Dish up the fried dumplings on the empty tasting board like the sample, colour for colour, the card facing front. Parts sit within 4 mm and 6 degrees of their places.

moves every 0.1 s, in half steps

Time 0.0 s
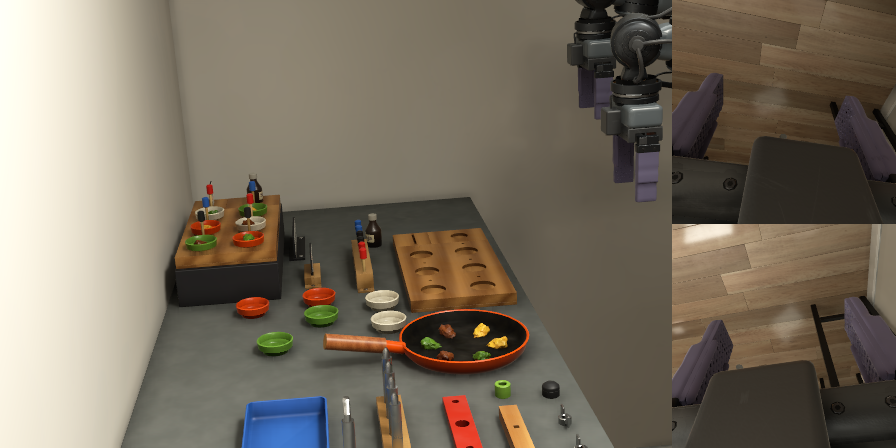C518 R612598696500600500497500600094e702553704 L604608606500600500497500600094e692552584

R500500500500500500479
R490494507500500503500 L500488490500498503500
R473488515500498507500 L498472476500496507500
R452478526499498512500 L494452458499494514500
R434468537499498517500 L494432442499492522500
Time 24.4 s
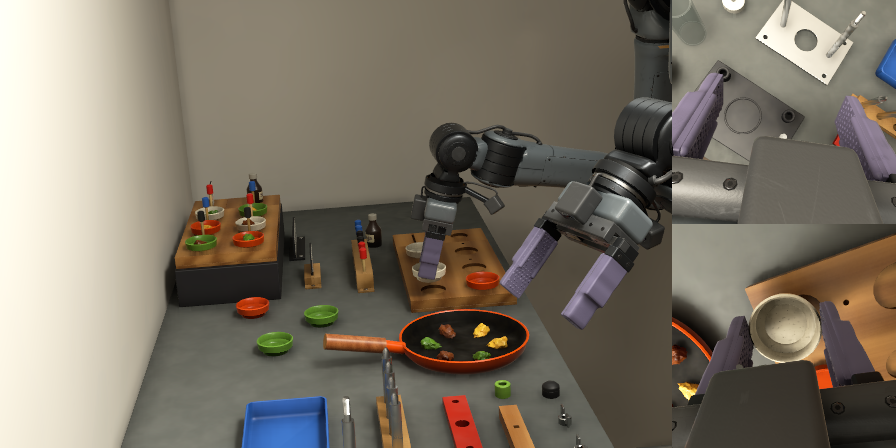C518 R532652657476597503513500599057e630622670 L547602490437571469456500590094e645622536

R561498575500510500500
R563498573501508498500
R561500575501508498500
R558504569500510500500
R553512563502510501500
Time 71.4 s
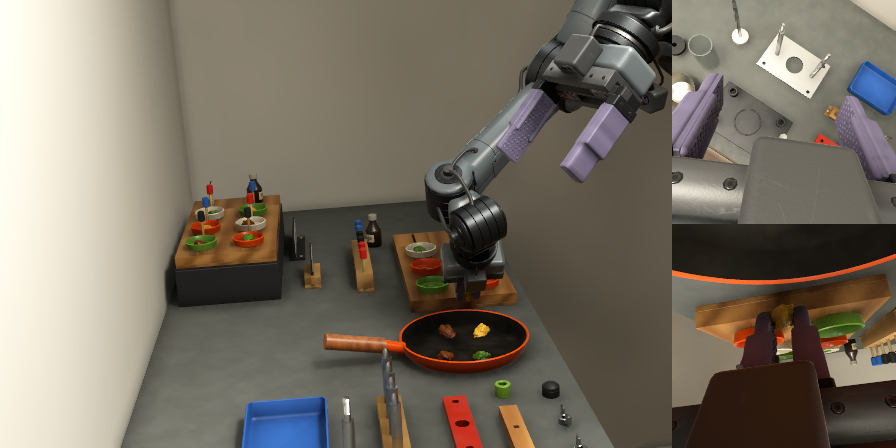C518 R546658643498575566400500497017e589573658 L547565490437571469456500590094e645584537

hold
hold
hold
hold
hold
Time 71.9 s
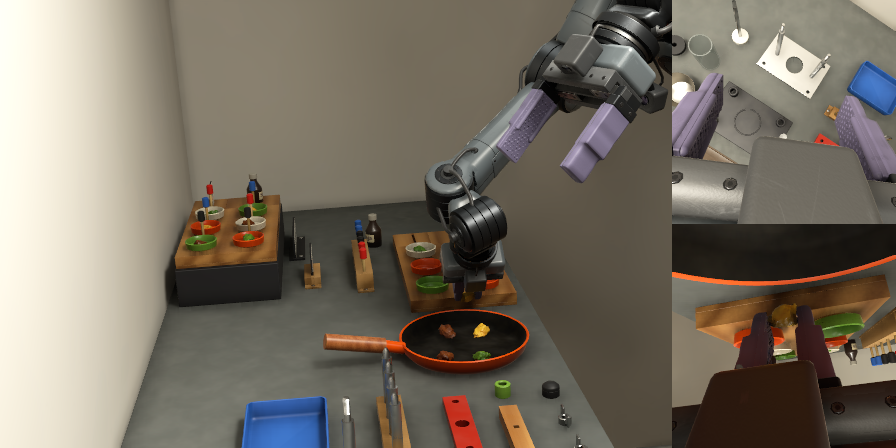C518 R546658643498575566400500497022e589573657 L547565490437571469456500590094e645584537

hold
hold
R500500500493502500500e515510517
R502498501483504499500
R503498502474506501500e540520543
R504498498466510502500e550522550
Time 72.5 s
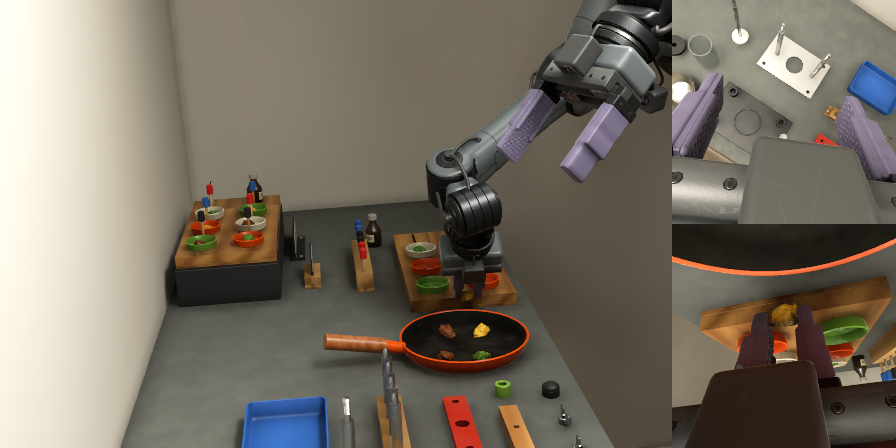C518 R546658642501584553400500501022e594576664 L547565490437571469456500590094e645584537

R507498498459516501500
R507498498455520503500e557516544
R508498496454520505500
R512500497454522508500
R512500494456524509500
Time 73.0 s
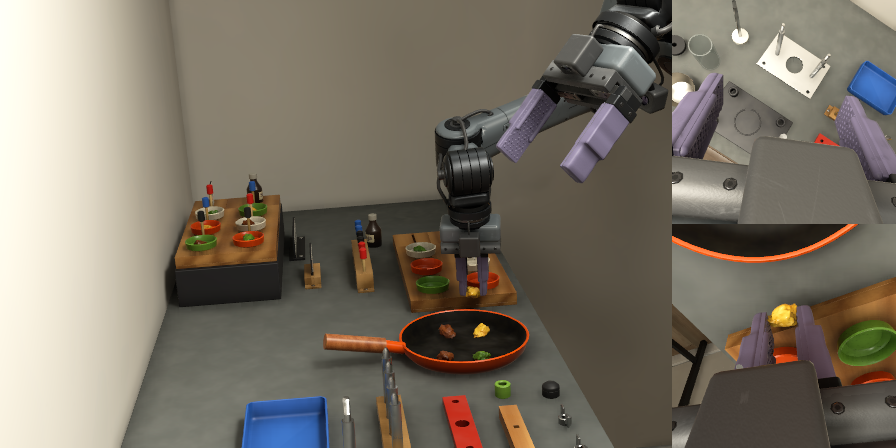C518 R548658642503599516402500518022e610581676 L547565490437571469456500590094e645584537

R512500494457526510500e561502549
R513500493457526513500e570498551
R514500491458526516500
R513502490459528517500
R513502490460528520500
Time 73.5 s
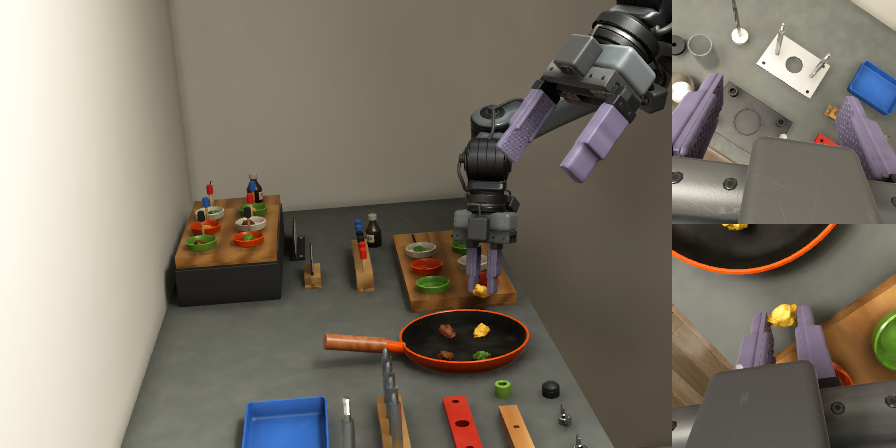C518 R552657639490597477410501543022e628580689 L547565490437571469456500590094e645584537

R513504490463528522500
R514504491465528523500
R513504490465530526500
R513506490467532527500
R513508490468532529500
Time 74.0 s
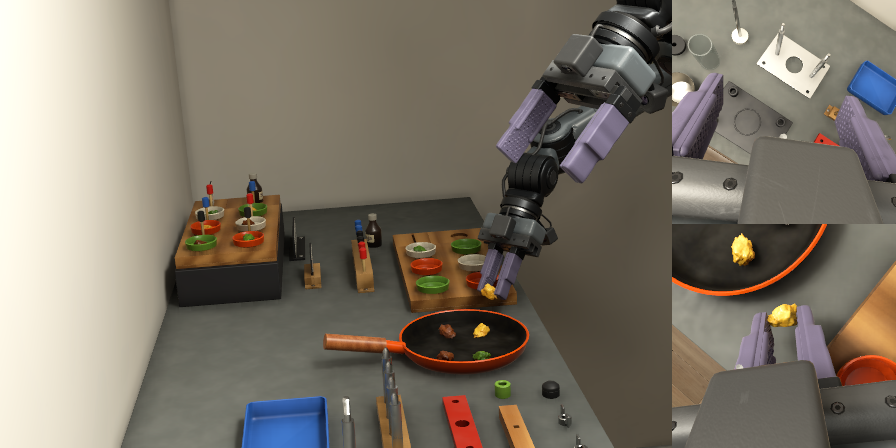C518 R555658637455576452427500568022e652576691 L547565490437571469456500590094e645584537

R509508492471532531500
R509506492473532532500
R509506492476532532500
R506508492479532534500
R505506494481532535500
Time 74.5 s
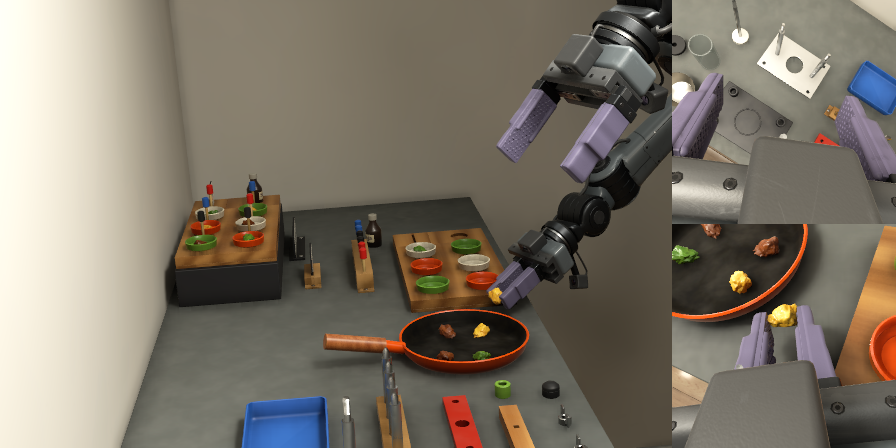C518 R557660635422545456451500587022e665575677 L547565490437571469456500590094e645584537

R502506494482532537500
R501506496485532536500
R500504497487530533500
R498502499490526530500
R498502499495520524500
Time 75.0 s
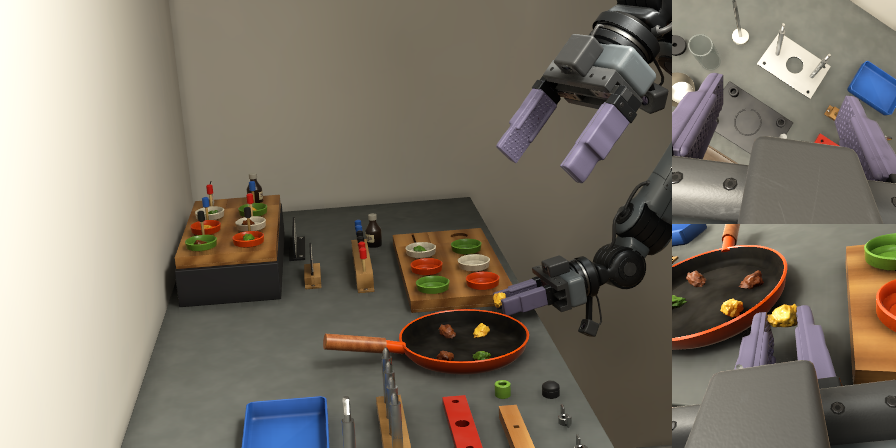C518 R558661635404515475475500597022e660579661 L547565490437571469456500590094e645584537

R498502499498514516500
R499506502
R499510502499502502500
R499508502
R498506499500500500515
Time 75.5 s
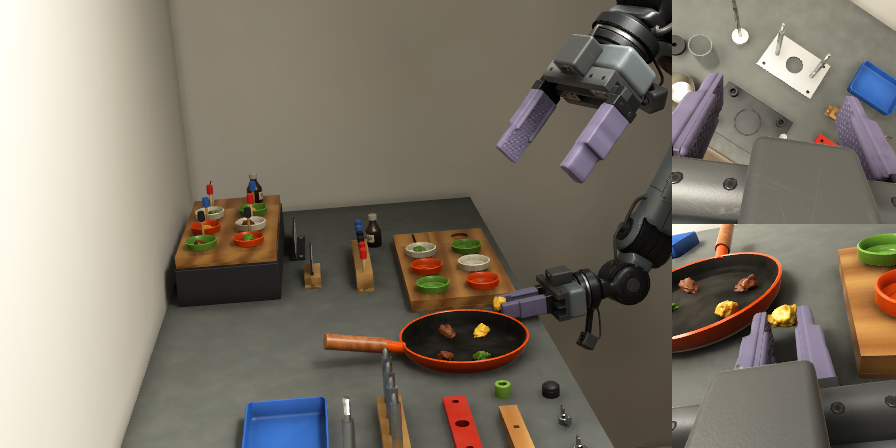C518 R557663634402507482482500598022e654581658 L547565490437571469456500590094e645584537

hold
hold
hold
hold
hold
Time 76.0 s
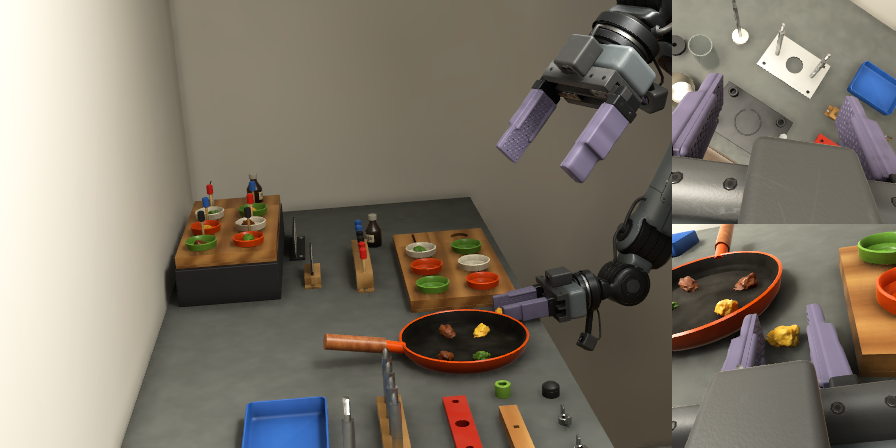C518 R557663634402507482481500598037e654581658 L547565490437571469456500590094e645584537

hold
R500492500501500496500
R500484500501500488500
R503478500503498482500
R502472501505492476500
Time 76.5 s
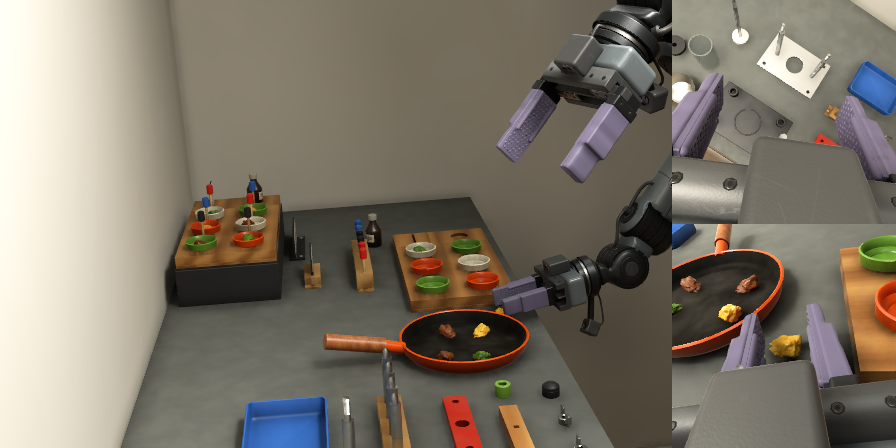C518 R558660634404518480480500598037e662578658 L547565490437571469456500590094e645584537

R499474502506484472500
R500480503508476473497
R503488500509470474500
R503494500509468474500e506496555
R500498500509466474500
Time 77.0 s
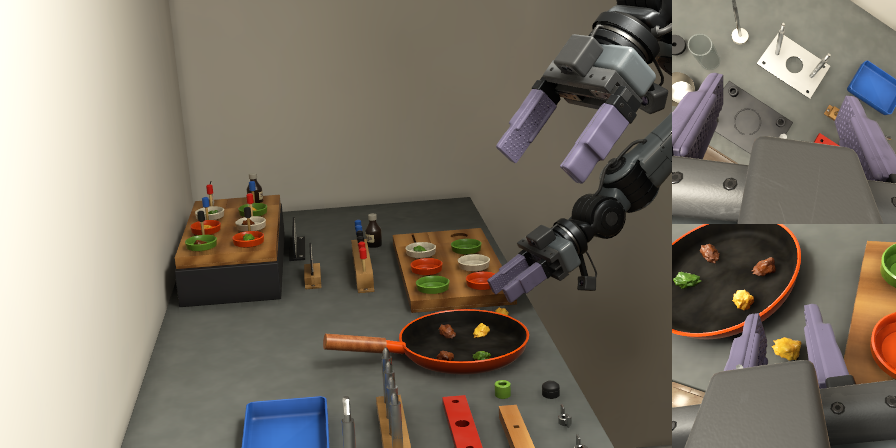C518 R558656635419544460456500590034e670574670 L547565490437571469456500590094e645584537

R500500500512466474500
R500500500515464477500
R501502498517462478500
R502502501519462479500
R502502501519460479500
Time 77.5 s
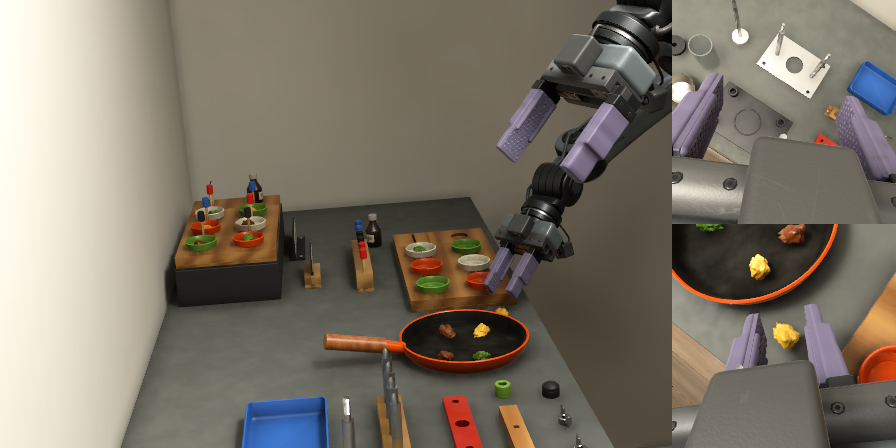C518 R558656635449566446427499568034e661575687 L547565490437571469456500590094e645584536

R502504501520460480500
R499504502522460484500
R501506498524458485500
R500506500524460485500
R499504502517470491500
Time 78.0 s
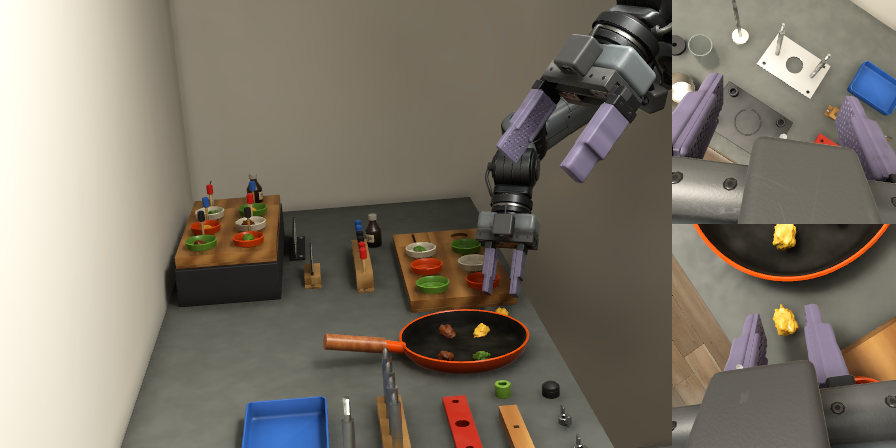C518 R558657635480584449407500536034e640576698 L547565490437571469456500590094e645584536

R499502502512480494500
R503502500507488498500
hold
hold
hold
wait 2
